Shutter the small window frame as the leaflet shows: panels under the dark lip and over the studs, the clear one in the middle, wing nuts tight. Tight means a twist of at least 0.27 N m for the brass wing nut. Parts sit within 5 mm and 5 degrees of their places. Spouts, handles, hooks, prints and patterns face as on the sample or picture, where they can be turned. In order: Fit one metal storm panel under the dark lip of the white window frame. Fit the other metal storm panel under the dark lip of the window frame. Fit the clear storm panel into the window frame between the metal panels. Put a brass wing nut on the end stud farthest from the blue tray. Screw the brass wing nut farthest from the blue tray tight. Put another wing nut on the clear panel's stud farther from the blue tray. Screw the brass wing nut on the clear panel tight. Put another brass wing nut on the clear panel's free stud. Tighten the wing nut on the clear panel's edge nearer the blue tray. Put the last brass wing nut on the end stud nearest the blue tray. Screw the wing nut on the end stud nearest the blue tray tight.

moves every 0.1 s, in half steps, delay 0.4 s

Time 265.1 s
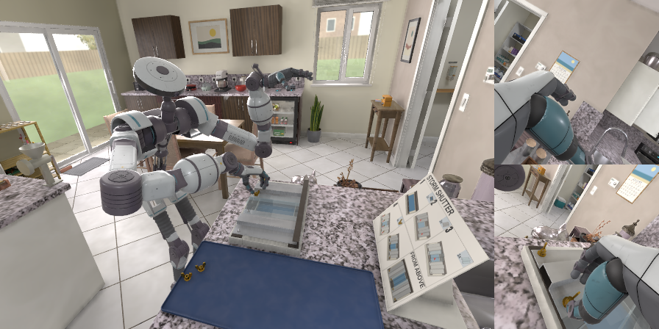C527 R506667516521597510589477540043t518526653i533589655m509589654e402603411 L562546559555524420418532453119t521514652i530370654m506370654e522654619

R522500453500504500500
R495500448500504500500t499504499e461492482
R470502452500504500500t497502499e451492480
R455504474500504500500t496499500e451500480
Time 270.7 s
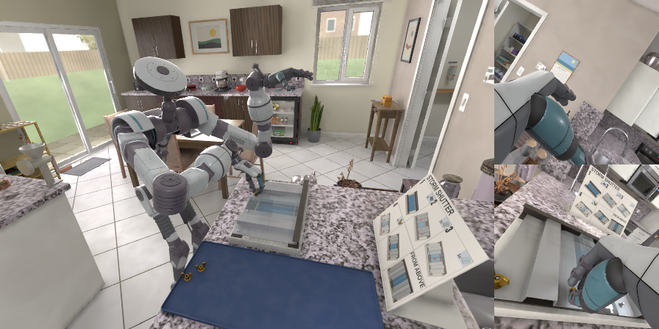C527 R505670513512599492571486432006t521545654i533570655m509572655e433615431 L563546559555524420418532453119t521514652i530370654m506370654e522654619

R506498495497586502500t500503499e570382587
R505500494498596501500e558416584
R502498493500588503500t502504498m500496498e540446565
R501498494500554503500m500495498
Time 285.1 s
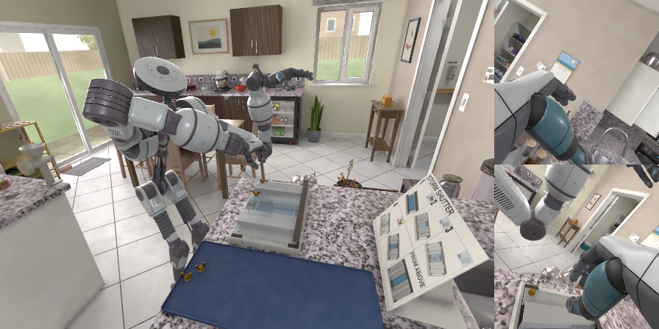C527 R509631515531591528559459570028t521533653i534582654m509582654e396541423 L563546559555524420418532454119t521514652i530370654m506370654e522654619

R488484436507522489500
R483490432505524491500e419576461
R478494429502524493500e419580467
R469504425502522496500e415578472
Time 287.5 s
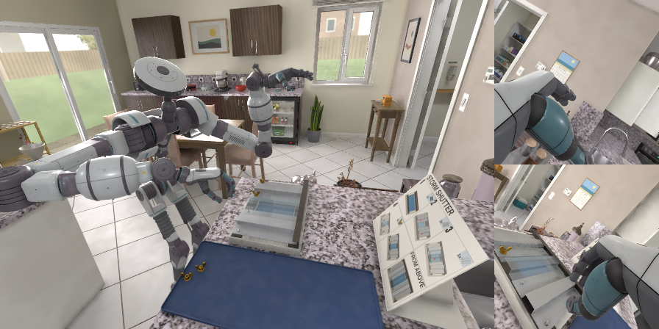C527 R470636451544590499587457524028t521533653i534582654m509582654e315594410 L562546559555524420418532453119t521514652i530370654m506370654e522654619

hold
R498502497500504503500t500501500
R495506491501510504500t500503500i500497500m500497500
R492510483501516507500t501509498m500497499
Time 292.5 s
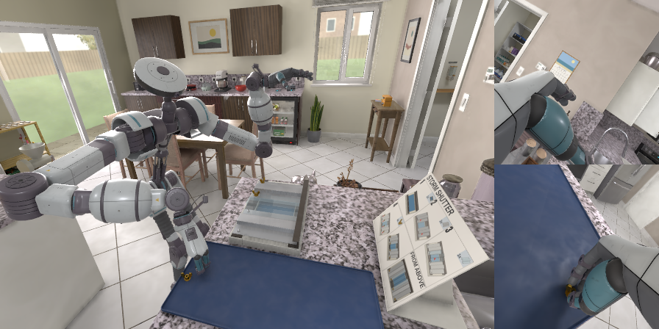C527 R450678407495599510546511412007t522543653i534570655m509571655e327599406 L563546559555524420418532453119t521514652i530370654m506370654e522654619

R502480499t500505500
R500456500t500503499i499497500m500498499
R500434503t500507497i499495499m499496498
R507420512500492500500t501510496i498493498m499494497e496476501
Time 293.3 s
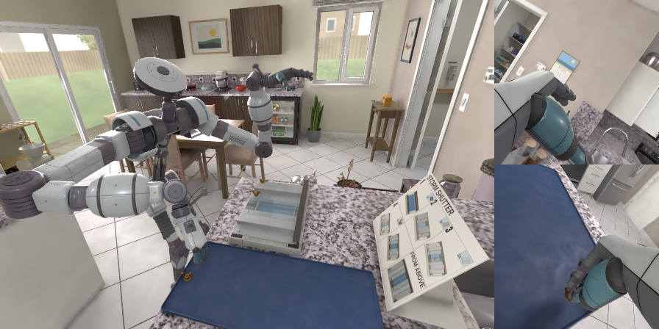C527 R450666408495599509547511413000t522551652i533562655m509564654e326596407 L563546559555524420418532453119t521514652i530370654m506370654e522654619

R535488551503460500500
R535494551503460500500
R533498553503460500500e529492495
R535500554501462502500
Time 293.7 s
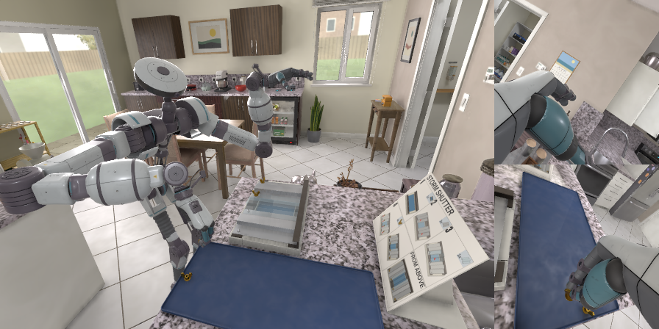C527 R456655417492599509567512427000t522553652i533561654m509563654e329593406 L563546560555524420418532453119t521514652i530370654m506370654e522654619

R535500554501462502500
R533502555504462502500t500505498i499497499m499497498
R535500554503460500500t500504499i499498499m500497499
R533500553503460500500t500505499i499497499
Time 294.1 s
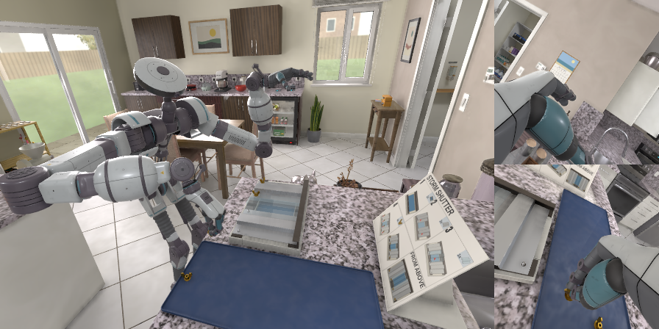C527 R463654428489599506585513449000t522553652i533561654m509563654e336592405 L562546559555524420418532453119t521514652i530370654m506370654e522654619

R533500555501460502500t501506498m500497498e544494494
R535500554501462502500t501507498i499496499m499497498e546492494
R535500554501462502500e550494496
R535500554501460502500t501507497i499495498m499496498e554498498
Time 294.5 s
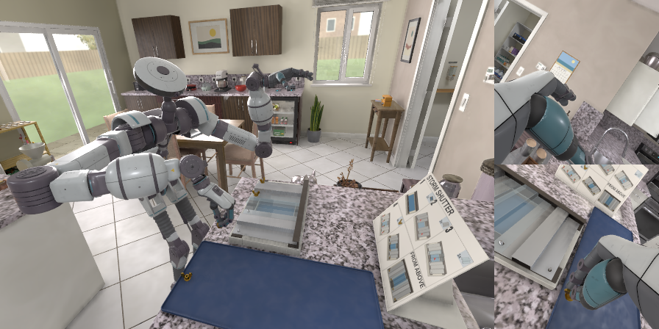C527 R470655439486599504596515474000t522553652i533561654m509563654e344592403 L563546559555524420418532453119t521514652i530370654m506370654e522654619

R535498554501460502500m500495498e554498498
R533500555501462502500e558500500
R532500554501462502500e557498501
R533500555501460502500i499497499
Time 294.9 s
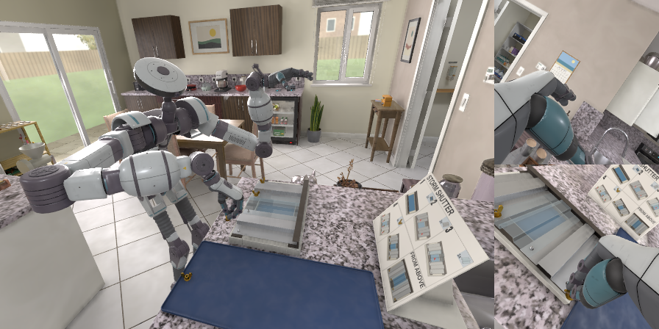C527 R477654450484599500599516502000t522554652i533560654m509563654e355591403 L563546559555524420418532453119t521514652i530370654m506370654e522654619

R533500555501460502500
R535502554501462502500
R532504554501462502500
R531506552501464502500e564502511
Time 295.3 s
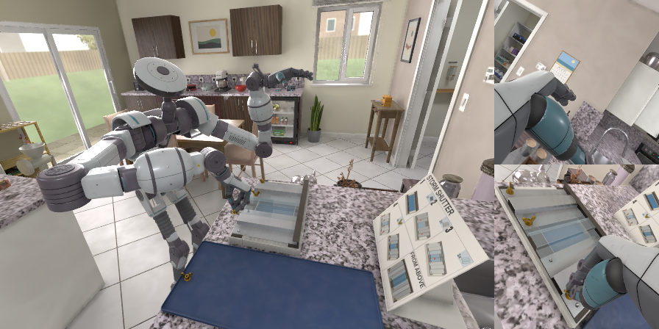C527 R483654461483599496594517529000t523553652i533559654m509562654e367591403 L563546559555524420418532453119t521514652i530370654m506370654e522654619

R529508551501464502500e563500512
R527516545498468501500
R525528542498470501500
R519534531500478500500
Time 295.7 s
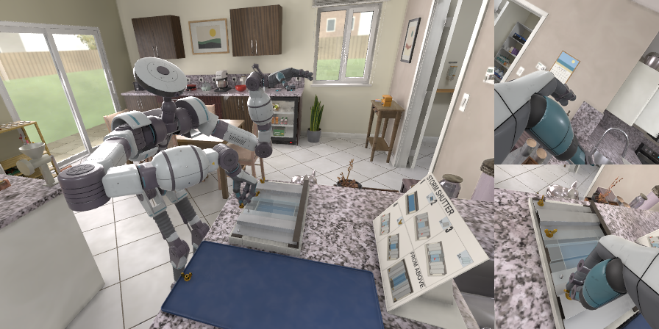C527 R490655472484598491583518553000t523553652i533560654m509562654e380592405 L563546559555524420418532453119t521514652i530370654m506370654e522654619

R509536515
R502528503
R499514498500500500500
hold
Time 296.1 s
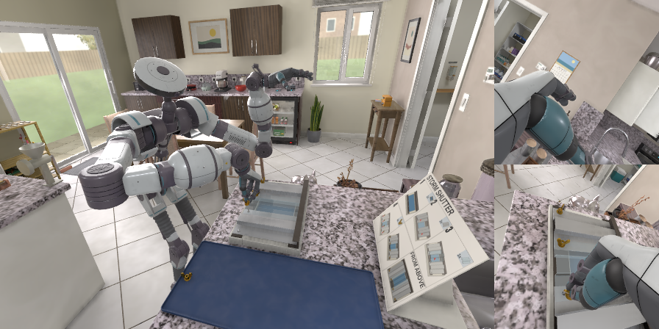C527 R495660480485598487570519569000t523553652i533560654m509562654e392594407 L563546560555524420418532453119t521514652i530370654m506370654e522654619

hold
hold
R501502502500500503500
R501502502496500505500
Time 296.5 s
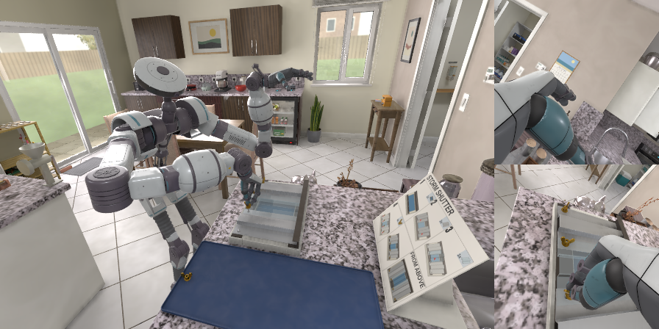C527 R495664480485598487569519570000t523553652i533560654m509562654e392596407 L562546559555524420418532453119t521514652i530370654m506370654e522654619

R501504502495500506500
R504504502495500506500
R504504502496500508500
R504504502496500508500
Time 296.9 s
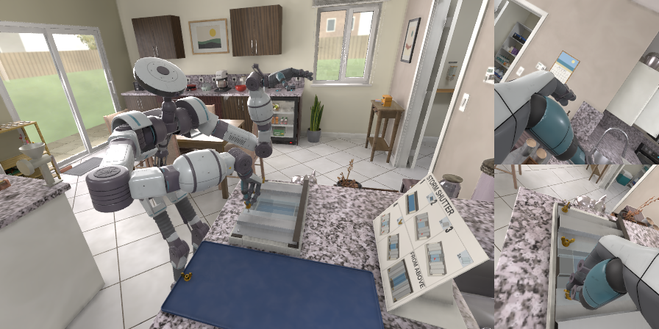C527 R495664481484598487569521570000t523553652i533560654m509562654e394596408 L563546559555524420418532453119t521514652i530370654m506370654e522654619

R501504502495500506500
R501504502495500506500
R501504502495500506500
R503504500496500508500
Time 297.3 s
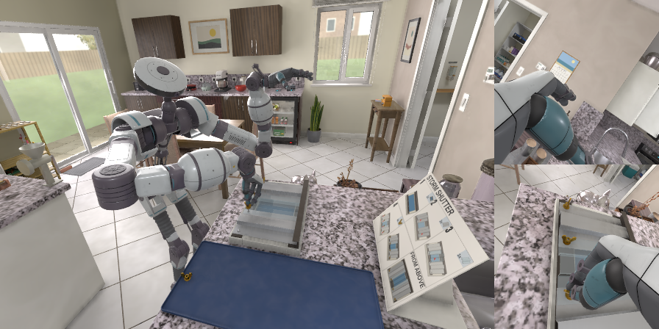C527 R496665481479596484567527569000t523553652i533560654m509562654e398595409 L563546559555524420418532453119t521514652i530370654m506370654e522654619

R504504502496500508500e518488506
R503504500496500505500
R501502502498500504500
hold
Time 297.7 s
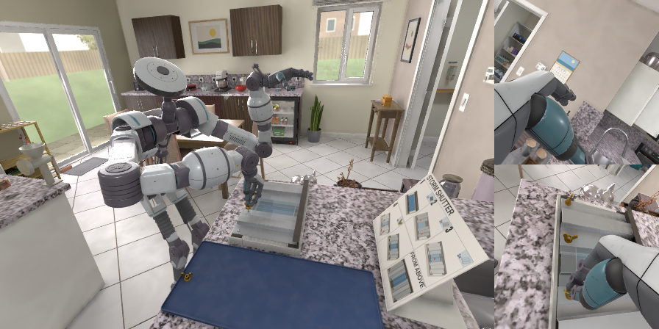C527 R496666481474595481566532568000t523553652i533560654m509562654e401594411 L563546559555524420418532453119t521514652i530370654m506370654e522654619

hold
hold
R502502499
R500504497
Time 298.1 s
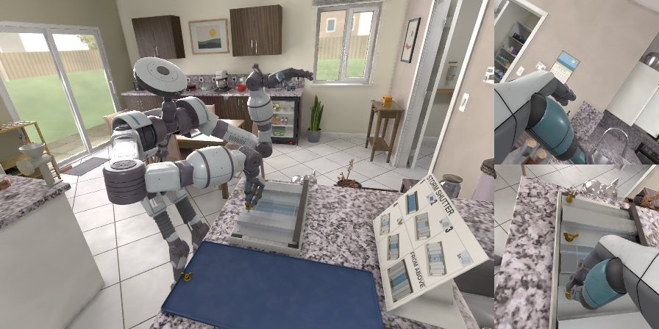C527 R496666481471593479565535568000t523553652i533560654m509562654e404593412 L563546559555524420418532453119t521514652i530370654m506370654e522654619

R499508498
R500508500
R500512500
R500512500500502500500
R500510500500508500500
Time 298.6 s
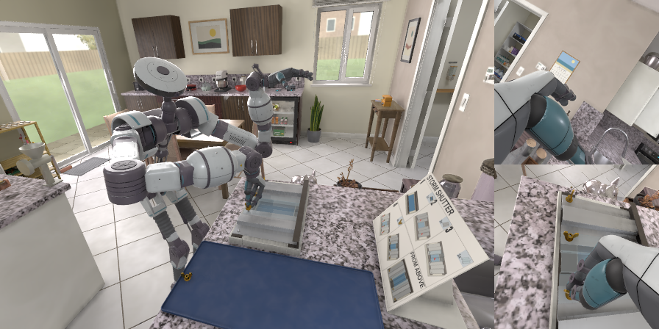C527 R496667481471593479565535568000t523553652i533560654m509562654e404593411 L563546559555524420418532453119t521514652i530370654m506370654e522654619

R500502497500516500500
R502502496500528500500
R502502493500536500500e490490497
R502502493500538500500
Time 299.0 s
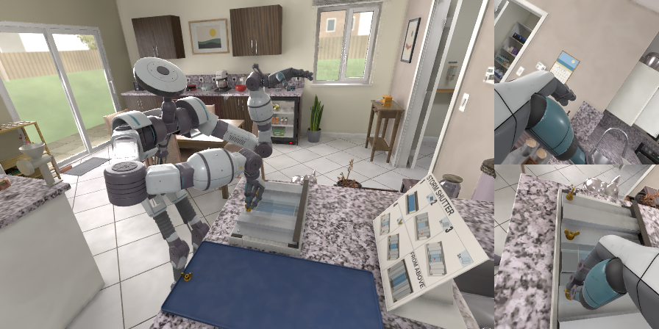C527 R496669481471593480566535566000t523553652i533559654m509562654e404594411 L563546559555524420418532453119t521514652i530370654m506370654e522654619

R502502493500540500500
R501502492500540500500
R501502492500540500500
R499502493499540498500
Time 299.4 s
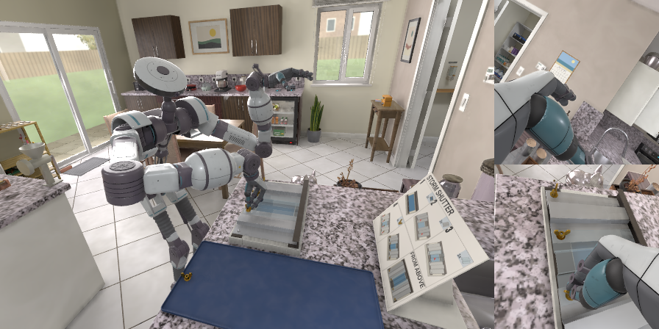C527 R497669480467593487579535550000t523553651i533559654m509562654e402593411 L563546560555524420418532453119t521514652i530370654m506370654e522654619

R499502493499536498500e489490496
R499502496500524500500
hold
hold
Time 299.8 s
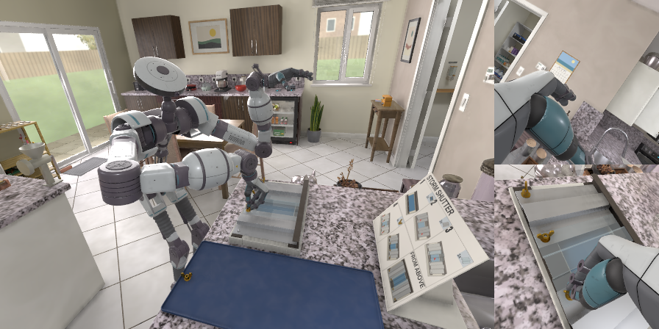C527 R497669480464593497590535526000t523554651i533559654m509562654e400593410 L563546560555524420418532453119t521514652i530370654m506370654e522654619

hold
R493500498500500487500t499505498i499499499m499498498
R490498497502500473500t499497500i501506501m500505500
R485498497501500466500t498488502i501509500m500512501
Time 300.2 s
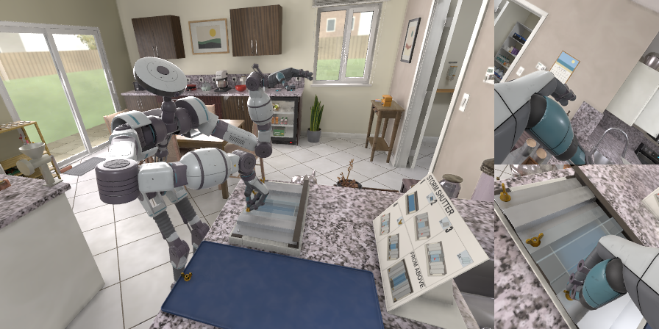C527 R497669479464593501592536516000t523554651i533559654m509562654e399591410 L563546560555524420418532453119t521514652i530370654m506370654e522654619

R485498497501500466500t498485502i501516501m500514501
R486498498501500466500t498484503i501508500
R487498500503500465500t499489501i500509500
R487498500503500465500t500497500i500504500
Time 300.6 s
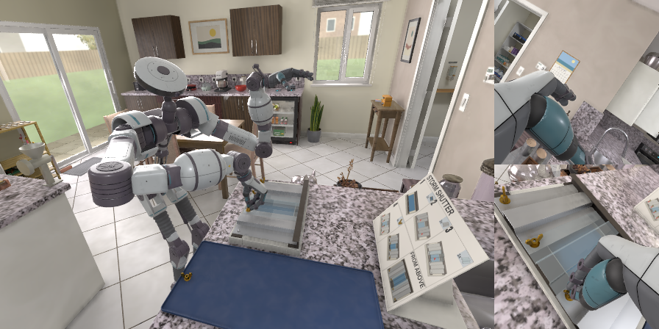C527 R496668479478597501596522516000t523553651i534565654m509567654e391593407 L563546560555524420418532454119t521514652i530370654m506370654e522654619

R487496500501500466500t500501500e431528490
R487498500501500466500e434530493
R489498499501500469500
R492502499501500479500
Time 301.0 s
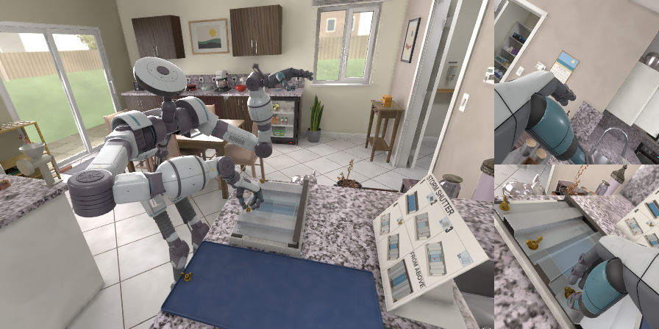C527 R495668479502600503599498516020t521537653i534576654m509577654e377599404 L563546559555524420418532454119t521514652i530370654m506370654e522654619

hold
hold
hold
R502500509500496500500t500498500i500502500m500502500
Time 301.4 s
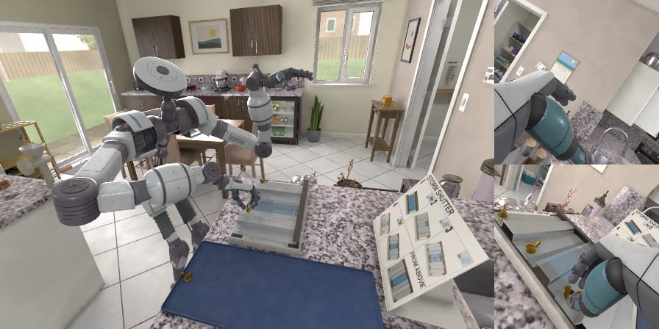C527 R493667479522598503596478515018t521539653i534577654m509578654e365605403 L562546559555524420418532454119t521514652i530370654m506370654e522654619

R504498518500492500500t500495500i500506500m500505500
R511496527500486500500t500492500i500509500m500508500
R520498532500480500500t500490500i500510500m500509500
R536500530501476502500m500507500
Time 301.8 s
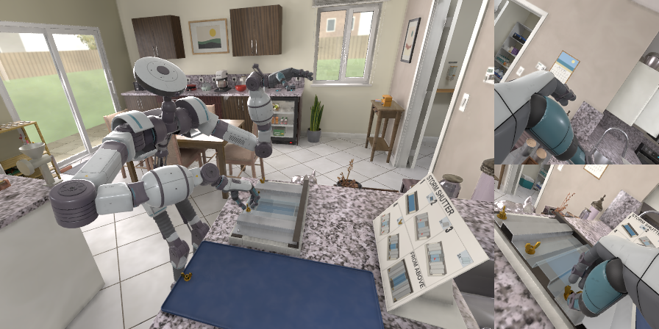C527 R494667480523597504596477516019t521538653i534577654m509578654e365605403 L563546559555524420418532453119t521514652i530370654m506370654e522654619

R549502520501472502500
R551500501500468500500e552454505
R542500480500468500500
R521498458500470500500t500503499
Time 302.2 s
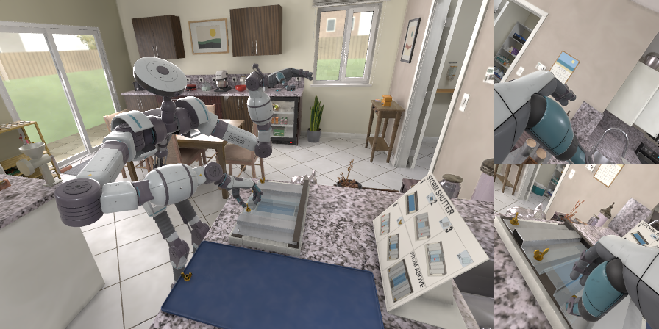C527 R497667485522597506593477528040t521527653i534588654m509588654e372604404 L562546559555524420418532453119t521514652i530370654m506370654e522654619

R496496452500470500500
R469500461500470500500t496501499
R451502480503468500500t496498500
R445504507503468500500e466524496
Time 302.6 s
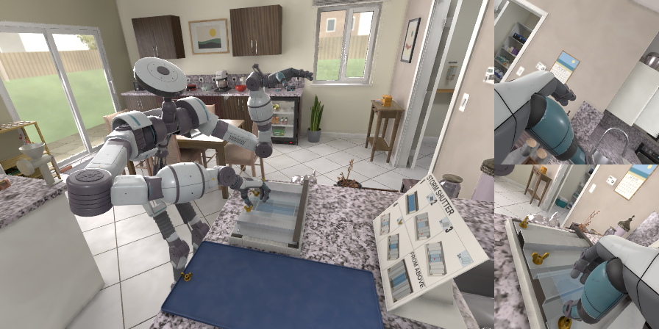C527 R505667484519598511585478548042t525527653i534589654m509589654e379595404 L563546560555524420418532453119t521514652i530370654m506370654e522654619

R452500532500468500500t499496501
R474500551500468500500t501496501
R496502556501468502500t502497501
R521502547500470503500t503500500
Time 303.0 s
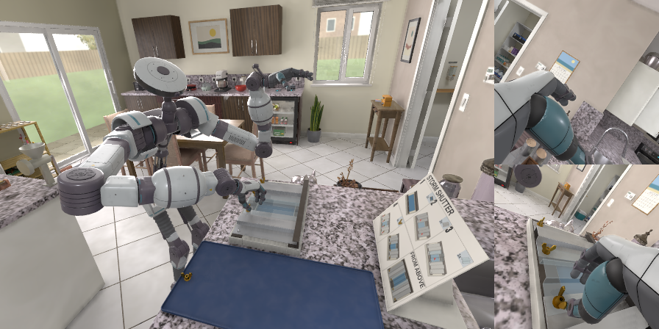C527 R497667479517597515573477565039t519529652i534589654m509589654e372596403 L563546559555524420418532454119t521514652i530370654m506370654e522654619

R538502529500470503500t504502500
R545502503501470502500e565524515
R540502479500468500500t501504500e554524514
R522498460500468500500t498504500e533522510
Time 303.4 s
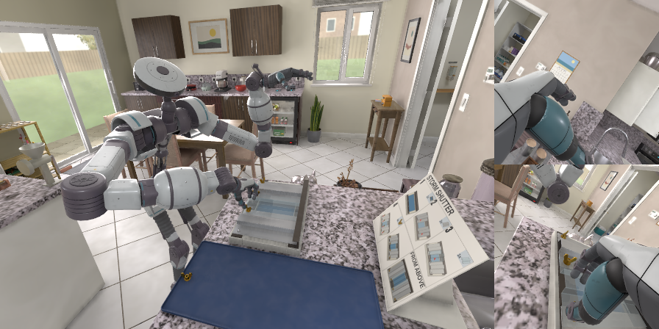C527 R495667489513597518556477579046t520523654i534589654m509589654e378601404 L562546559555524420418532453119t521514652i530370654m506370654e522654619

R499502450500470500500t496503500e514522505
R474502454500470500500t495499500e494514499
R453504468500470500500t497497500e485510497
R444502496500468500500t499495500e489506499
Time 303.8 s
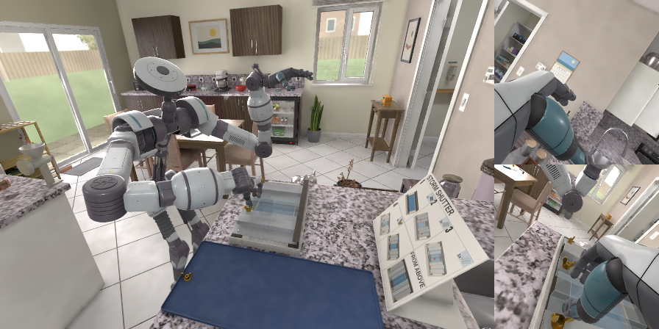C527 R502667487509597521537478590040t525529653i534589654m509589654e389606407 L563546560555524420418532453119t521514652i530370654m506370654e522654619

R446500519498468501500e498502501
R465500540498470501500t502497500e523502507
R486500551500470503500t503499500e545504513
R514502547500468503500e570506522
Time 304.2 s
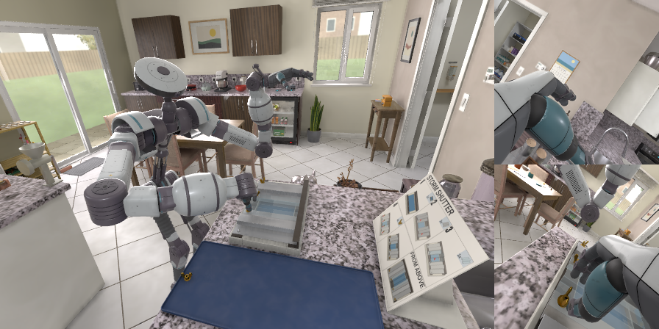C527 R494667481505597523517477596040t519529653i534589654m509589654e387608407 L563546559555524420418532454119t521514652i530370654m506370654e522654619

R534500534500468503500t502503500e582504527
R545500508501470502500e582504530
R543500484500470500500t499504500
R529498459500470500500t497502500
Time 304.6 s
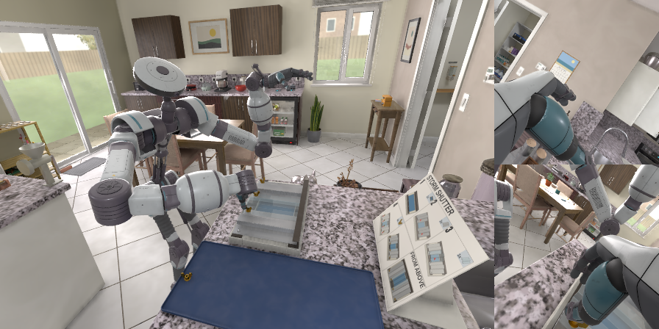C527 R490667490500597522496478597046t521523653i534589654m509589654e394609409 L562546559555524420418532453119t521514652i530370654m506370654e522654619

R508502448500468500500t496499500
R480504448498468501500e508494504
R459502461497470500500t499496500e495490496
R448500485497470500500e491490495
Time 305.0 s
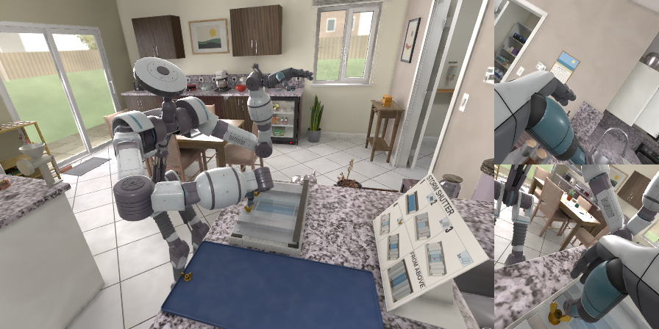C527 R497667488495597522475477594039t523530653i534589654m509589654e408610414 L563546560555524420418532453119t521514652i530370654m506370654e522654619

R446500509498470501500t502497501e496496498
R459500532498468501500e515498506
R480500543498468501500t503501500e533500517
R509502544500470503500e559502530
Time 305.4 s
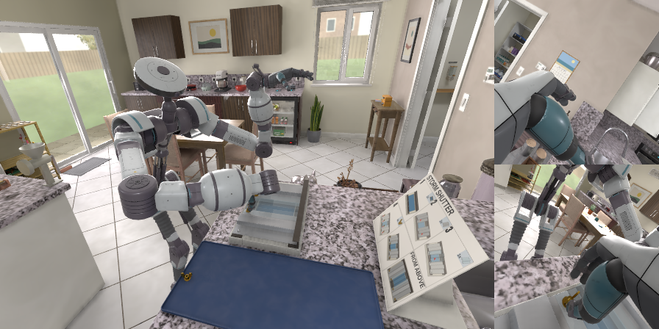C527 R490667480491597520455478586042t519526653i534589654m509589654e408609414 L563546559555524420418532454119t521514652i530370654m506370654e522654619

R527498535501472502500t501504499e567498537
R524494522501482502500t499504500e548498526
R514486512500492500500t496504500
R504478499
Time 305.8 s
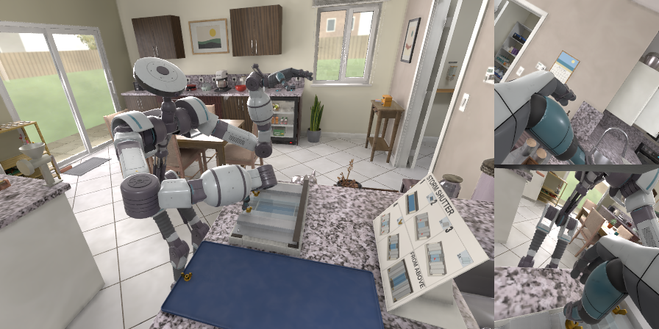C527 R485667487486598517437478575045t523524654i534589654m509589654e414609417 L562546559555524420418532453119t521514652i530370654m506370654e522654619

R506468488t499500500
R521476461t500499500
R535494440e509490505
R531520448t500499500
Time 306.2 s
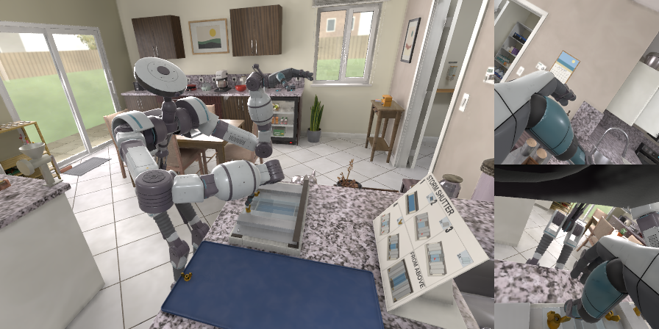C527 R488665490484597516431477569041t522528653i534589654m509589654e420608420 L563546560555524420418532453119t521514652i530370654m506370654e522654619

R516536472
R504532492
hold
hold
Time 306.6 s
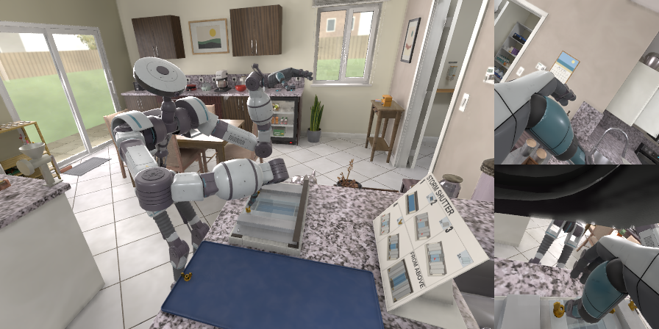C527 R493663480484597517431477569042t521527653i534589654m509589654e421606421 L563546559555524420418532453119t521514652i530370654m506370654e522654619

hold
R499504496499498498500t500502500i500499500m500499500
R499508493499496498500t500506500i500496500m500495500
R499510493499494498500t500509500i500493500m500492500
